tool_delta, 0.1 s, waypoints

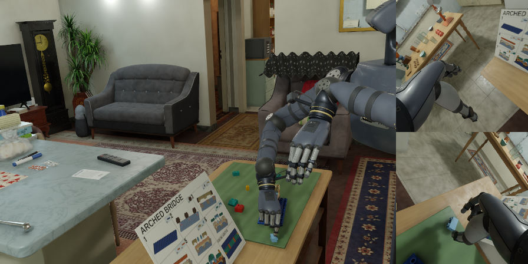R 225 737 1198, -3 100 -3, 1 -3 -100, 29, tips 15 16 125, 15 78 125, 6 43 74, -10 40 66, -21 39 60. L 249 397 916, 0 100 0, 70 0 71, 96, tips 15 12 123, 21 -106 124, 4 -106 125, -13 -107 122, -28 -104 102. Base. Camera 792, -2 29 96, 100 6 0

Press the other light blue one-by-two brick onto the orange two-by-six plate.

R501500505500461499499t499500500i500500500m500500500r500500500l500500500 L500500500500501500500 B500500500
